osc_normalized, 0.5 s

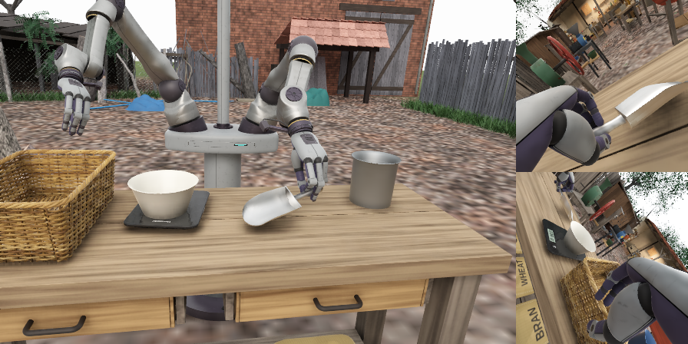R 561 -391 917, 35 -12 -93, 77 60 21, 32, tips 17 27 137, 25 76 138, 5 76 138, -14 77 133. L 749 234 814, 12 4 -99, -95 -29 -12, 7, tips 18 -48 133, 25 -71 116, 5 -73 141, -11 -36 112. Camera 1569 58 1139, -95 6 -32, 5 100 4

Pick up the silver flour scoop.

[0.000, 0.000, 0.000, 0.000, 0.000, 0.000, 0.38, 0.000, 0.000, 0.000, 0.000, 0.000, 0.000, 0.000, 0.000, 0.000, 0.000, 0.000, 0.000, -0.024, -0.007, 0.083, 0.000, 0.000, 0.000, 1.00, 0.006, 0.002, 0.003, 0.000, 0.000, 0.000, 0.000, 0.000, 0.000, -0.001, -0.007, 0.012]
